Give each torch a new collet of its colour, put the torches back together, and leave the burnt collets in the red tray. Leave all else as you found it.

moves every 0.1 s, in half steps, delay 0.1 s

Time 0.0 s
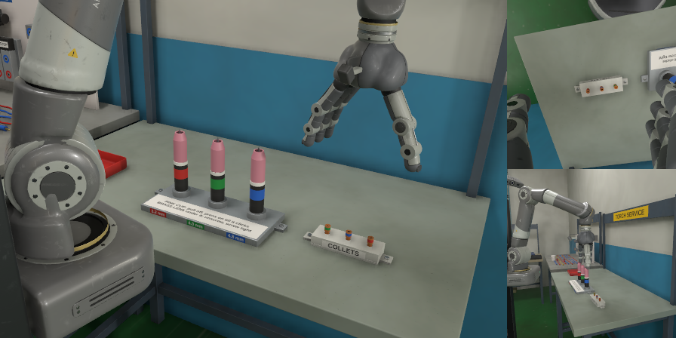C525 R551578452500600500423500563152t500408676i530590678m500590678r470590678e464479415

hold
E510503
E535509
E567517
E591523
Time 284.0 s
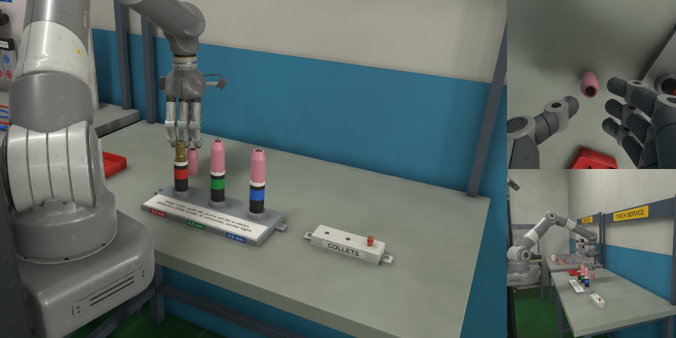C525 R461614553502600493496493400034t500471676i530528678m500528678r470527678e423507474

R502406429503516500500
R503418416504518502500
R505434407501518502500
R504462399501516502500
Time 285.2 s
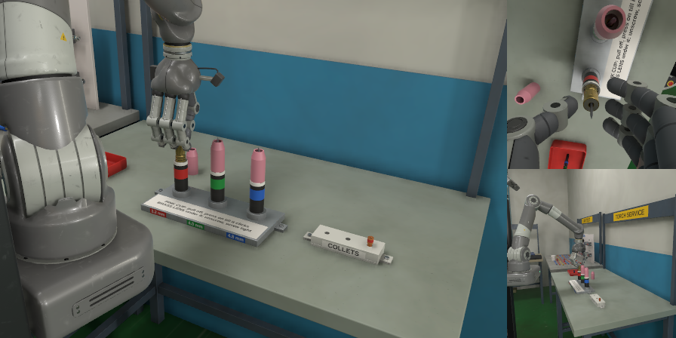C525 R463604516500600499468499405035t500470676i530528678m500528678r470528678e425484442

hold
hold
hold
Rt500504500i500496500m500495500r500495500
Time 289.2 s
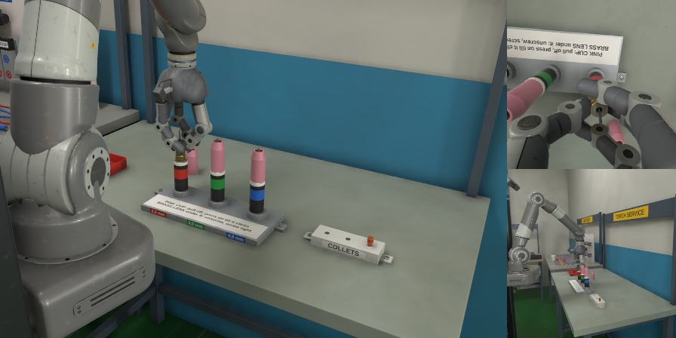C525 R465606516500600501406500534014t500489673i530492670m500527680r470488669e445481436

R492498499497398500500
R490498497500398500500e501500502
R492498496500404500500
R495500494499438498500
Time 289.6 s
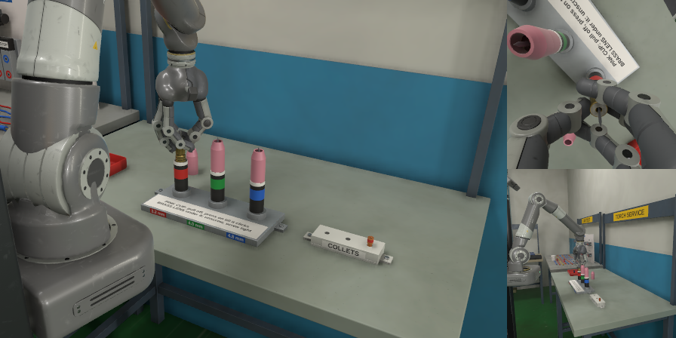C525 R464606518500600501413500451014t500489673i530491670m500526680r470487669e447481437

hold
R498500491500496500500
hold
hold
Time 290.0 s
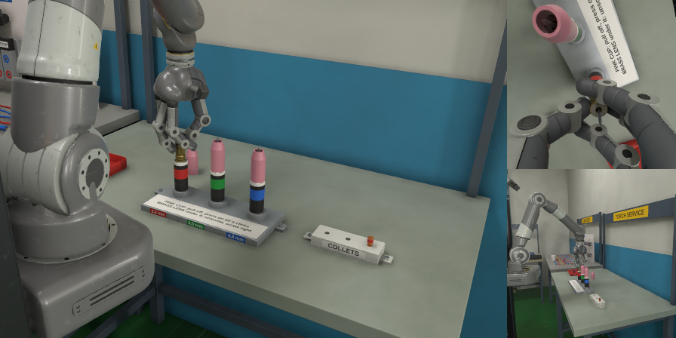C525 R464606518500600501418500442014t500489673i530491670m500526680r470487669e447481437

R497500490t500521490m500473490
R496500488497502500500t500508497m500489497
R493500488t500499500i500501500m500501500r500501500
R492500486500506500500t500499499i500502500m500502500r500502500
R493500488500516500500t500499499i500504501m500504500r500504501
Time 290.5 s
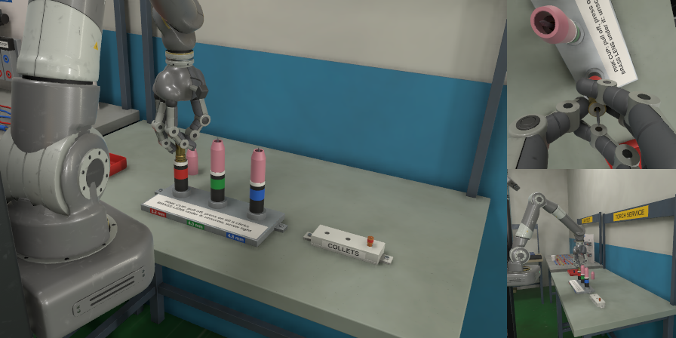C525 R463606517500600501417500444019t500484675i530491670m500527680r470487669e447481436

R495502491498530501500t500499499i500505501m500505500r500505501
R496502495498560501500t500492500i500522505m500508499r500521505
R496502495500590500500t500490500i500524506m500503499r500522505
R498500497500602500500t500489500i500522506m500498499r500525506
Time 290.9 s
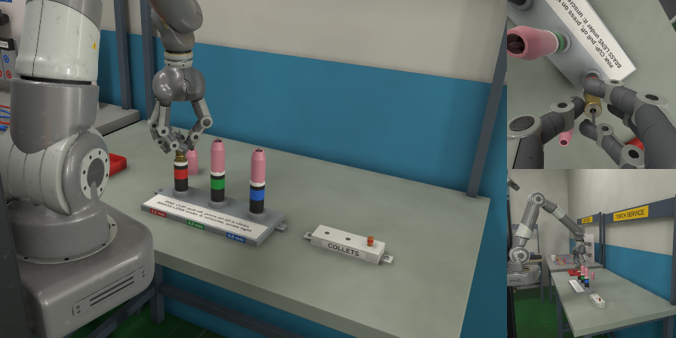C525 R463606516500600500401500484034t500476675i530509674m500533679r470504673e446481436

R500500500500602500500t500495500i500513503m500494499r500518504
R500500500500600500500t500501501i500508502m500492500r500512503
R499500498500600500500m500494500
R500498500500600500500r500503501
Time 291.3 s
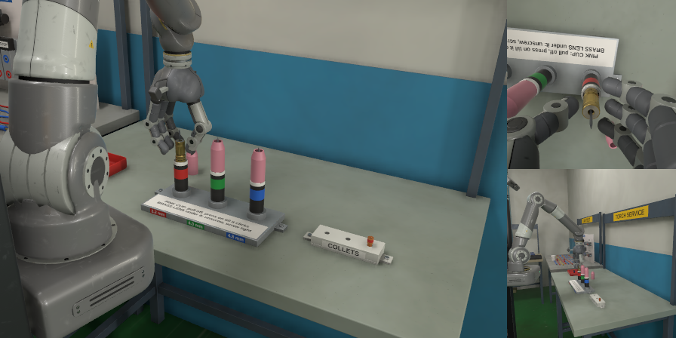C525 R463606516500600500419500558030t500472676i530523678m500526679r470522678e444481436

R500500500500600500500
R500500500500600500500
R500500500500600500500r500501500
R500500500500600500500e484502505
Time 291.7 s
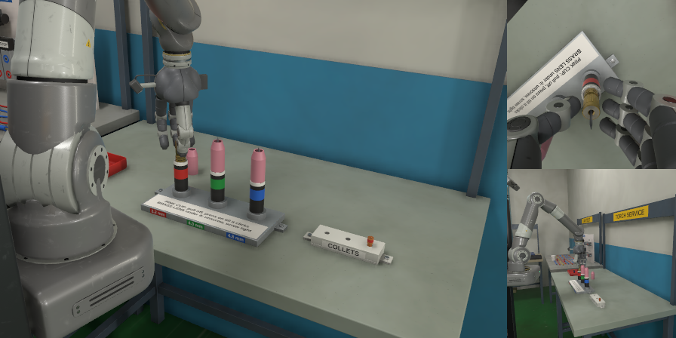C525 R463606516500600500482500598027t500474676i530523678m500524679r470523678e442481437

R500500500500600500500
R500498500500598500500
R502500499500600500500
R502500499500600500500
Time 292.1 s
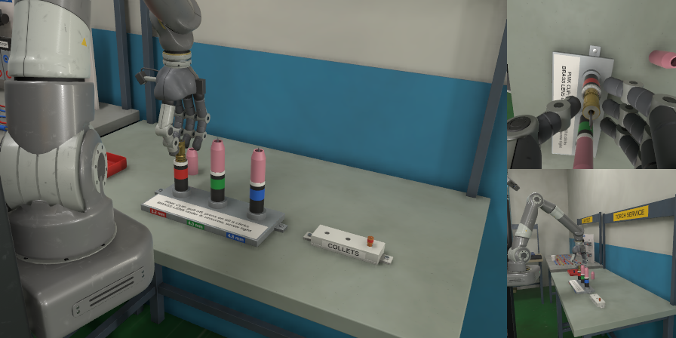C525 R463606516500600500556500583027t500474676i530523678m500524679r470524678e439481438

R500500500500600500500
R500500500500600500500
R500500500500600500500
R499500498500600500500
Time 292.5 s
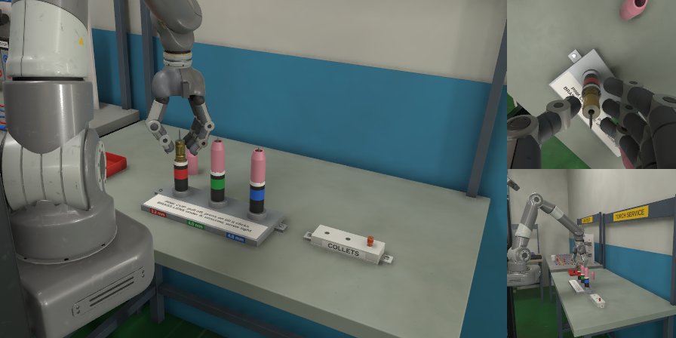C525 R463606516500600500598500521027t500474676i530523678m500524679r470524678e437481438

R499500498500600500500
R500500500500600500500e479502506
R501500502500600500500
R498500501500602500500
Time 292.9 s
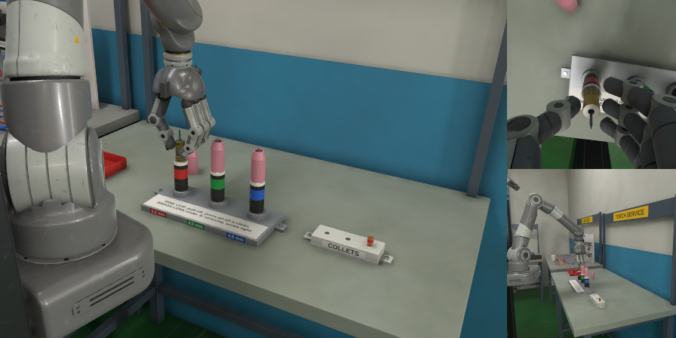C525 R463606516500600500585500447027t500474676i530523678m500524679r470524678e433482440

R502500499500604500500
R502500499499604498500
R500500500499604498500
R498500501500604500500
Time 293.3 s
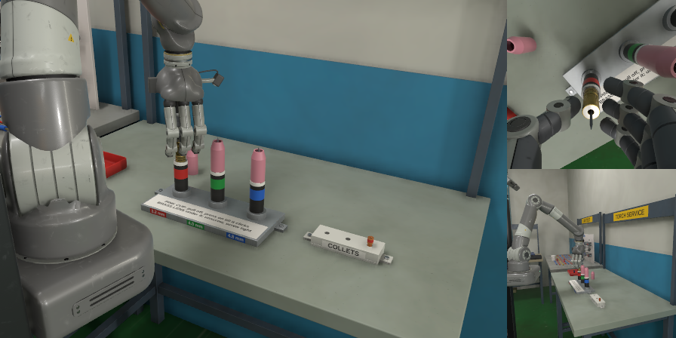C525 R463606516500600500530500405027t500474676i530523678m500524679r470524678e430482440

R500500500500604500500
R502500499500574500500
R500500500500530500500
hold
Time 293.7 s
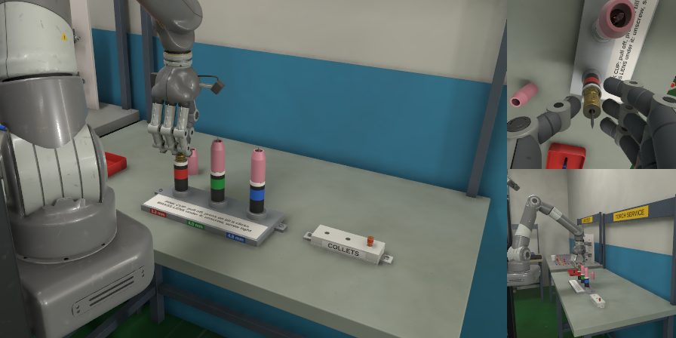C525 R463606516500600500467500405027t500474676i530523678m500524679r470524678e425484442

hold
Rt500502500i500499500m500497500r500498500
R500500500500498500500t500506500i500490500m500494500r500490500
R501500502m500494500r500490500
R501500504500498500500t500506500i500495500m500494500r500495500
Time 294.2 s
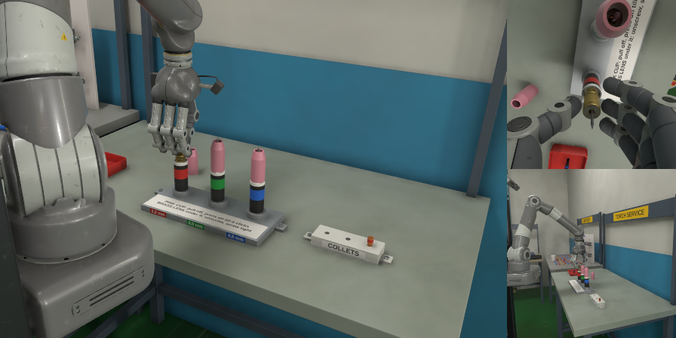C525 R463606516500600500468500405021t500477676i530519678m500521679r470519678e425484442

R501500504t500506500i500497500m500499499r500497500
R501500504500496500500t500513495i500494498m500490497r500494498
R501500504500486500500t500524488i500487495m500482493r500487495
R501500502500468500500t500530483i500484493m500476491r500484493
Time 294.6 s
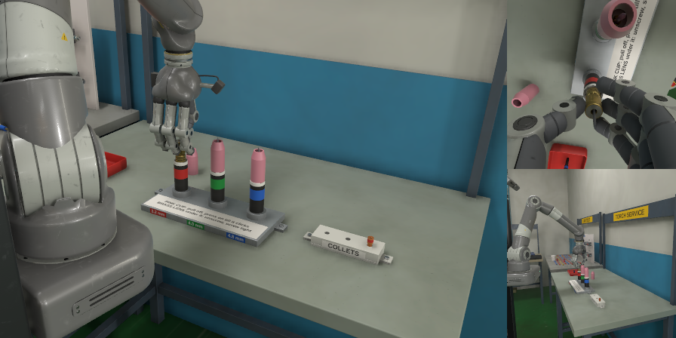C525 R463606517500600500470500405017t500482676i530513678m500522679r470514678e425484443

R497500500502436499500t500525486i500490495r500490495
R496498498502406499500t500524488i500495498m500474490r500494498
R496498495500394500500t500521490i500500501r500499501
R496498495501394502500t500520491m500475491r500501501
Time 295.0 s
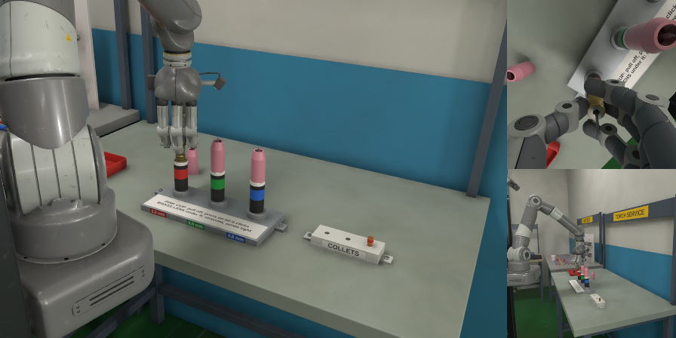C525 R462606517500600500526499403015t500485674i530499672m500524679r470499672e430483442

R498498494501394502500t500518491i500502501r500502501
R499498496501394502500t500515493i500503501m500480494r500503501
R499498496501396502500t500513494i500504501m500482494r500504501
R501498494501398502500t500512495i500503502m500480494r500504502e510496490
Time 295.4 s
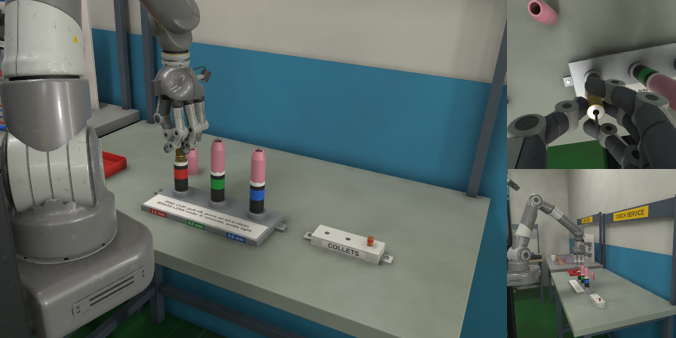C525 R462606517500600500583500444015t500485675i530501673m500524679r470501673e433482440

R501498494500400500500t500511495i500502501m500479493
R502498496500400500500t500513495r500501501
R502498496501400502500m500479493r500499500
R502498496501400502500
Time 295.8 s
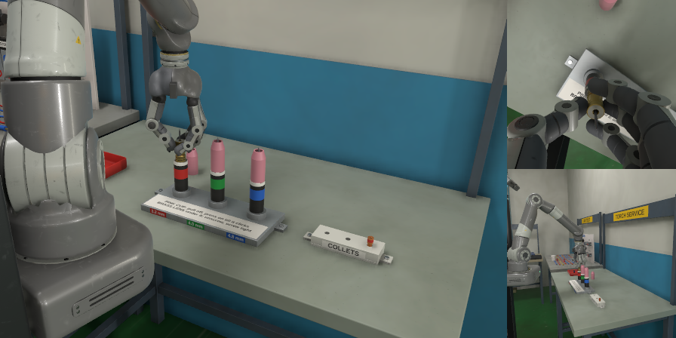C525 R462606516501600500596499527016t500484675i530504674m500523679r470504675e437481438

R502500496500400500500t500512495i500501501m500481494r500501500
R503500498498400501500t500510496m500483495
R503498498498400501500t500509496i500501501m500484495r500502501
R503500498500400500500m500483495
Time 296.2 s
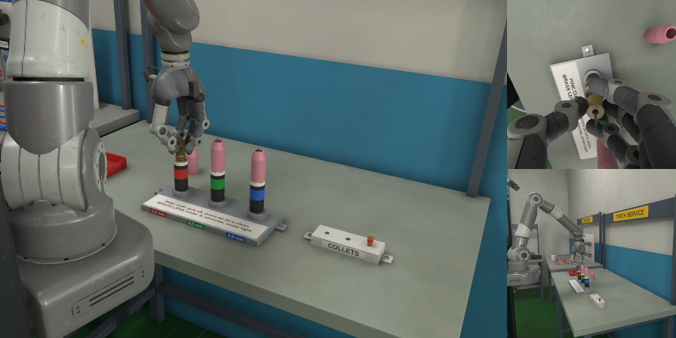C525 R462606515500600500559500581016t500484675i530505675m500523680r470504675e439481437

R503500498500400500500t500508497i500501500m500482494
R503498500498400501500m500483494r500501500
R503500500498400501500t500507497i500501500m500484495
R503500500500400500500m500482494
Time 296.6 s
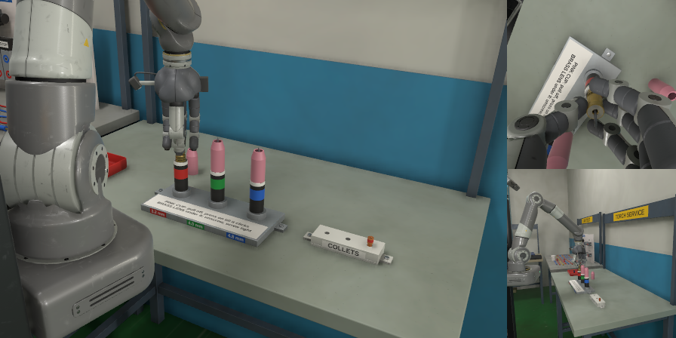C525 R463606515500600500476500597016t500483676i530506675m500523680r470506675e442481436

R503498500500400500500t500508497
R503500500500398500500t500510496
R501500502500398500500i500499500m500482494r500499500
R501498502500400500500t500511496m500481494e502502503
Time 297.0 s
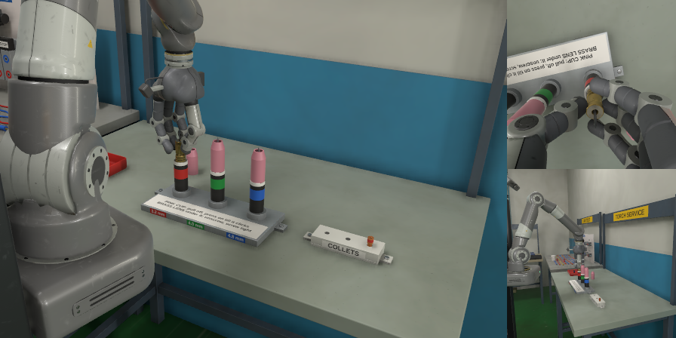C525 R464606516500600500415500552016t500483676i530506675m500523679r470506675e445481436

R501500502500400500500
R500500503499400498500
R500498503499400498500t500509496i500501500m500485495r500501500
R500500503500402500500t500508497
